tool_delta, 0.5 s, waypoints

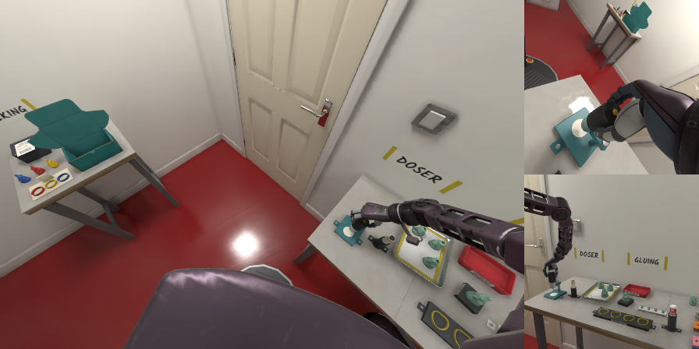R 373 649 209, 1 100 -1, -90 1 44, 45, tips 13 11 104, 20 68 106, 5 68 105, -9 33 53, -18 33 49. Base. Camera 786, 0 84 55, 100 0 0

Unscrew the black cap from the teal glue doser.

R500501499498500626499t500500500i500500500m500500500r500500502l500500500 B500500500
